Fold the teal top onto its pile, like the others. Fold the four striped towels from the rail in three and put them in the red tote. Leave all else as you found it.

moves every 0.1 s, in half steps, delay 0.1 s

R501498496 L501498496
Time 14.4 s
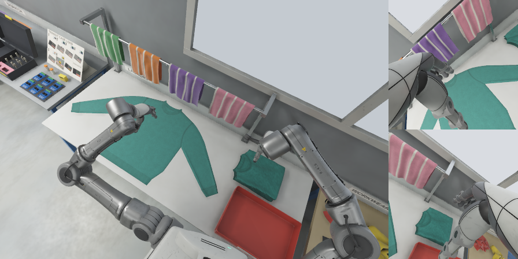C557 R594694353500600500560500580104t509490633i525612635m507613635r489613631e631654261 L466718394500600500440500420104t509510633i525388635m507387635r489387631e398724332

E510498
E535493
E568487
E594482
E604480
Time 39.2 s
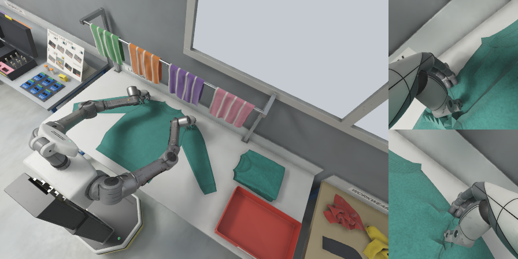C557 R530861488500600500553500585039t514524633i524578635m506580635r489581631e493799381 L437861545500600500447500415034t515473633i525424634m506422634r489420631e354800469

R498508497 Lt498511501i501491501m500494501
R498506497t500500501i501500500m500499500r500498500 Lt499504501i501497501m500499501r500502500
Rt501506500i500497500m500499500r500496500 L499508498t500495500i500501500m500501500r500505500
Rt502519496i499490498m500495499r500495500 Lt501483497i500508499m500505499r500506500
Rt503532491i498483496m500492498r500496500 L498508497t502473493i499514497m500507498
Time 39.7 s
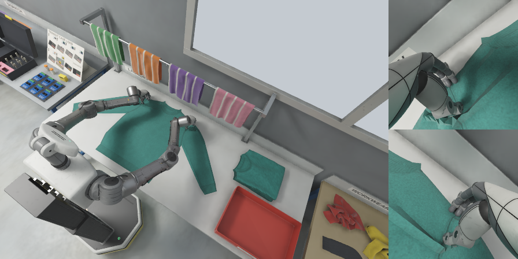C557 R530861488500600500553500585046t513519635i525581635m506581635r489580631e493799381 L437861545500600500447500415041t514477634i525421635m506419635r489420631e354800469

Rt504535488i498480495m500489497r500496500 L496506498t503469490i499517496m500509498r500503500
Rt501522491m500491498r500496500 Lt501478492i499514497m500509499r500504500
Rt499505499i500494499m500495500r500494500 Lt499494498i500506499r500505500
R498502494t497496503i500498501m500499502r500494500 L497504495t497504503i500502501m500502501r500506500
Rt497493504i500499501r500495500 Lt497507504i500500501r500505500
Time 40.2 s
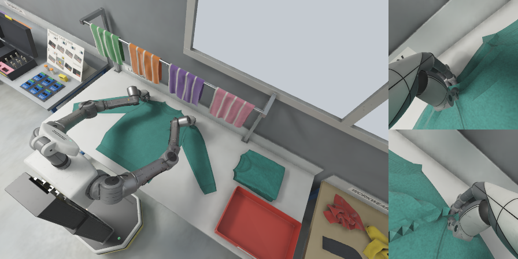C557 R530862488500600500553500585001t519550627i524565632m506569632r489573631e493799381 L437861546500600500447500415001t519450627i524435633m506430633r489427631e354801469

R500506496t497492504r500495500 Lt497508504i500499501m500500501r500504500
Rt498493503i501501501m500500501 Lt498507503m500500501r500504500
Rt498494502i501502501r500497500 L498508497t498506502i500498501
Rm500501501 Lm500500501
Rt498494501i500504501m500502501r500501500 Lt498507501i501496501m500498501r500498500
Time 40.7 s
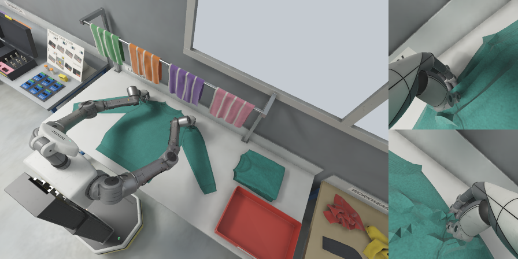C557 R531861488500600500553500585009t517541632i524564634m506568634r489566631e493799381 L437861546500600500447500415009t517458632i524435633m506431634r489434631e354801469

Rt498490502i500507502m500504501r500506500 Lt498511502i501493502m500497501r500494500
Rt498488502i501509502m500505501r500509500 L496508498t498513502i501491502m500495501r500491500
Rt498489502i501509502m500505501 Lt498511502
R498508497t498491501i501508501m500504501 Lt498510501i500492501m500496501
R498508497t499492501i501507501m500503501 L499508498t498509501i500493501m500497501
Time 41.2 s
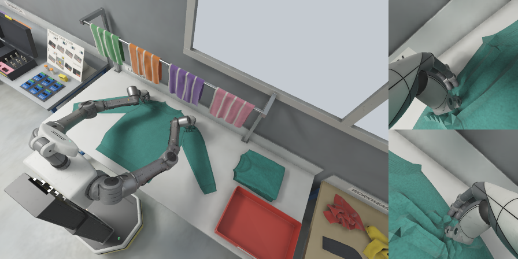C557 R531861488500600500553500585023t516532633i525570635m506572635r489573631e493799381 L437861545500600500447500415023t516468633i525430635m506427635r489426631e354800469

Rt499493501i501506501m500503501 Li500493501
Rt500498501i500502501m500500501r500498500 L496506498t500502501i501498501m500500501r500502500
Rt500505500i500498500m500499500r500496500 Lt500495499i500501500m500501500r500504500
Rt502521494i499490497m500494498r500495500 Lt502478494i499511497m500506498r500505500
Rt504535487i498481494m500490497r500496500 Lt504464486i498520494m500510496
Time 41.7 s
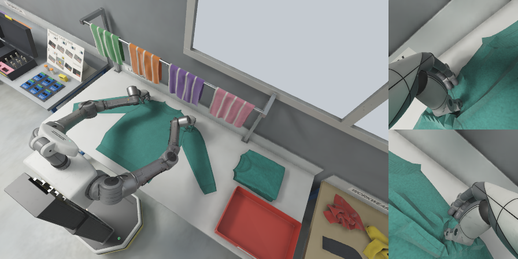C557 R530861488500600500553500585028t515529634i525573635m506573635r489572631e493799381 L437861545500600500447500415029t515471634i525426635m506426635r489427631e354800469

R498506497t504534484i498480493m500489496r500497500 L498506497t504465484i498520493m500511496r500502500
Rt502522489i498486495m500492498r500497500 Lt502477489i499514495m500509498r500503500
Rt501518492i499487496r500496500 L498504497t501480490r500504500
R500504496t500513494i499489497m500496499 L498506497t500484493i499513496r500504500
R500506496t499508497i499492498m500496500r500496500 Lt500490496i499511497m500503500r500504500
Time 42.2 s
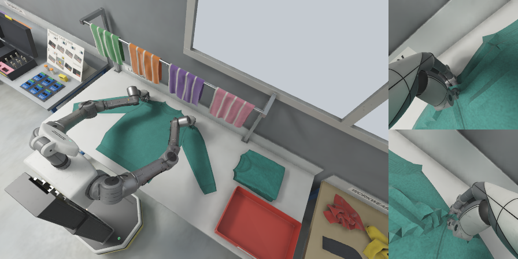C557 R530861488500600500553500585000t519548629i524564633m507565633r489566631e493799381 L437861546500600500447500415000t519450629i524436633m506437632r489433631e354801469

Rt499503500i499495499m500497500 Lt499497500i499507499m500502501r500504500
Rt498499501i500497500m500498500r500497500 L498508497t498501501i499504500m500501501
Rt498497502i500498501m500499501 L498510497t498503502i499503500m500500501r500503500
Rt498496502i500499501m500500501 Lt498503502i500502500
Rt498496502i500501501r499501500 Lt498505502i500500501m500499501r499500500
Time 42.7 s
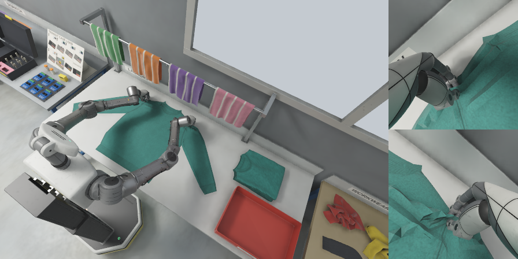C557 R531861488500600500553500585001t518546631i524562634m507564634r489562632e493799381 L437861546500600500447500415000t518453631i524437634m507437634r489438631e354801469

Rt499493503i501502501r499503500 Lt498508503i501495501r500497500
Rt499499500i501500500r500499500 Lt499501501i500499501m500500501r499500500
Rt500507498i500496499m500497500r500496500 Lt500491497i499504499m500502499r500502500
R498508497t502519492i498489496m499493498 Lt502478490i498512495m500506497
R498506497t503530485i497483493m499490496 Lt504468483i498519492m499510496r500502500
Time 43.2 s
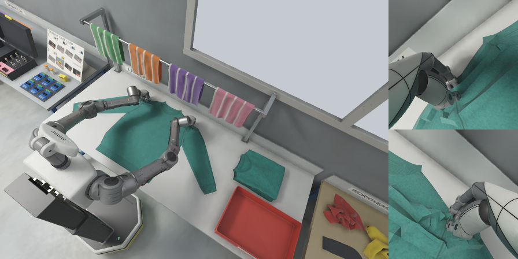C557 R531861488500600500553500585003t518543633i525561634m507563635r489561632e493799381 L437861546500600500447500415001t518455633i524438634m507438634r488439632e354801469

Rt503529485i498483493 Lt503471484i498517493
Rt504531484i498482492m500491496r500499500 Lt503470483i497518492
Rt504533481i497480491m500490495 Lt504469482i495519492m500509496r500501500
Rt504534481m500488495r500498500 L496508498t504468482i496520491r500502500
Rt504534480i495480490 Lt504468482
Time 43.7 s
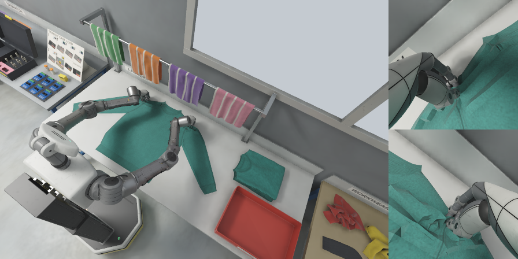C557 R531861488500600500553500585000t518546632i526560634m506562635r488558632e493799381 L437861545500600500447500415000t518452631i524439634m506441633r488441632e354801469

Rt504534480 Lt504468481i500522490
R498508497t504534480i494480491m499487494r500499500 Lt504468481m500508496
Rt504533481i492482492m499487494r500499500 Lt504468481
Rt504532481i493481491 Lt504468481
Rt504532481i499477489 Lt504468481
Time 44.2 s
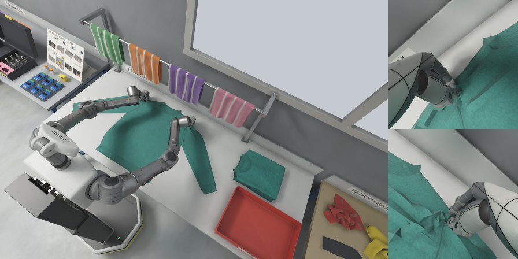C557 R531861488500600500553500585000t519549631i522561635m506560634r488556632e493799381 L437861545500600500447500415000t518451631i519438634m506443633r488442632e354800469

Rt504532481 Lt504468481
Rt504532481i496477489m500489495r500499500 Lt504468481
Rt504532481 Lt504468481
R498506494500500500500t504532481 L495506496500500500500t504468481
R494494490503500498500t504532482 L492494491503500498500t504468481
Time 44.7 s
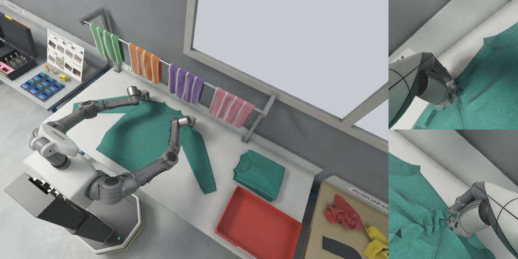C557 R531861488500600500553500585000t519550631i525560635m507560634r488555632e493799381 L437861545500600500447500415000t518451631i519438634m506443633r488442632e354801469

R489482483505500497500t504532481 L486482485505500497500t504468481m500508496
R488468477508500495500t504532481m499488494 L484468479508500495500t504468481
R486458474510500494500t504532481 L483458477510500494500t504468481
R483458473511500495500t504532481 L483454477510500494500t504468481
R484456475511500495500t504532481 L485456476510500494500t504468481
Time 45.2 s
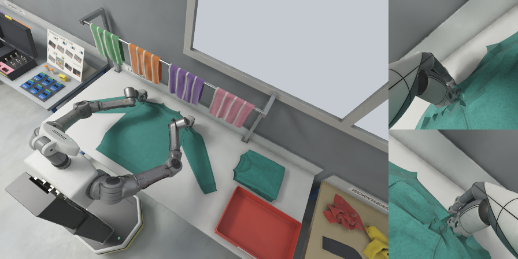C557 R528854484505600507553491585000t519550631i526560635m506560635r488555632e499802371 L434854542505600507447508415000t519451631i519438634m506442633r488442632e343803470

R484456475512500492500t504532481 L485456476512500492500t504468481
R486454474512500492500t504532481 L482454476512500492500t504468481
R483454473513500494500t504532481 L483452473512500492500t504468481
R483454470513500494500t504532481e515504464 L483452473513500491500t504468481e463502498
R482454469513500491500t504532481e514504463 L482454471513500491500t504468481
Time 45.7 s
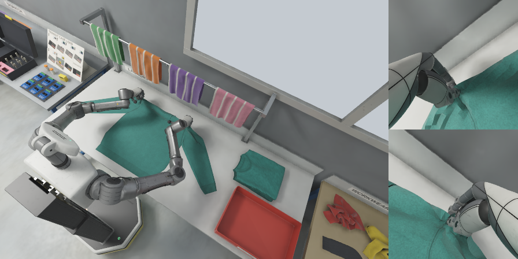C557 R524842478511598518552478583000t519550631i526560635m506560635r488555632e505805359 L431842536511598518448522417000t519451631i519438634m506442633r488442632e331806470

R480454468513500491500t504532481 L481454470513500491500t504468481
R477456465513500491500t504532481 L477456465513500491500t504468481
R476452463515500490500t504532481i495476489 L476452463515500490500t504468481
R477450460515500490500t504532481 L475452461515500490500t504468481
R476452459515500490500t504532481 L476452459516500492500t504469481
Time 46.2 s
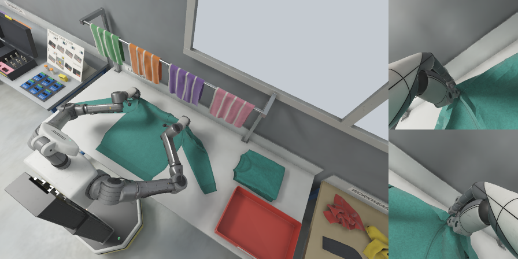C557 R519830469520593531549463579000t519550631i525561635m506560635r488555632e508808348 L425830528520593532451537421000t519451631i519437634m506442633r488442632e320808467

R476452459518500491500t504532480i496476488m500487494r500499500 L476450459518500491500t504469481
R477450460518500491500t504532480e505508463 L475450461517502489500t504469481i503523490
R475448461517500489500t504532480 L475450461517500489500t504469481e467504490
R476448463517500489500t504532480 L476448463517500489500t504469481
R478446466515500490500t504533480 L477446465515500490500t504468481r500501500
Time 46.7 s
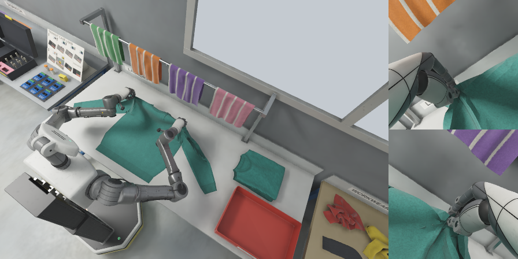C557 R513816460528584545545447571000t519550632i525560635m507559635r488554632e509811337 L419816518528584545455554428000t519451631i519438634m506442633r488442632e310810464

R481446467515500490500t504533480 L480446468515500490500t504468481
R482442469515500490500t504533480 L483442470515500490500t504468481
R483440470515500490500t504533480 L484438472516500492500t504469481
R483434473517500489500t504533480e505494490 L482432471516500492500t504469481e488492503
R483430473517500489500t504533480e507490493 L482430471517500489500t504469481e489488505
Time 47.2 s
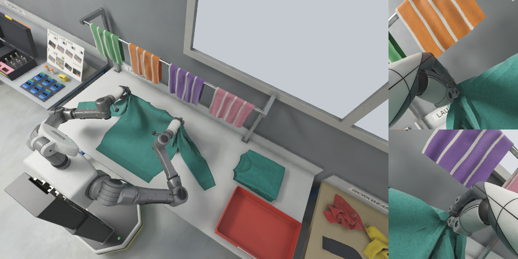C557 R508800452535574557540433563000t519550632i525560635m507559635r488554632e509812330 L415800511535574557460567437000t519450631i519437634m506442633r488443632e304811462

R483428473517500489500t504533480e507490496 L483428473517500489500t504469481
R484428475515500490500t504533480 L485428476515500490500t504469481
R486434478513500491500t504533480 L486432478515500490500t504469481
R488440481513500491500t504533480 L489442479513500491500t504469481
R489452483512500492500t504533480 L489452483510500494500t504469481
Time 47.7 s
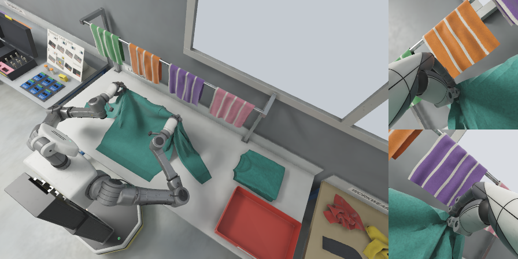C557 R505782446542562566533422553000t519550632i525560635m507559635r488554632e511810329 L411782505542562566467578447000t519450631i519437634m506442633r488443632e302808463

R491464487508500495500t504533480 L491464487507500496500t504469481
R496480493t504533480 L496482493t504469481
R498492497t504533480 Lt504469481
Rt504533480 L499498498502500499500t504469481
Rt504533480 Lt504469481
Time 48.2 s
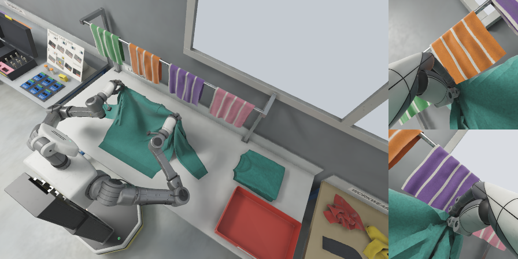C557 R503776445543558569531418549000t519550632i525560635m507559635r488554632e511809329 L410776503543558569469581450000t519450631i519437634m506442633r488443632e302808463

Rt504533480 Lt504469481
Rt504533480 Lt504469481
Rt504533480 Lt504469481 B497500500
Rt504533480 Lt504469481 B488500501
Rt504533480 Lt504469481 B474499501
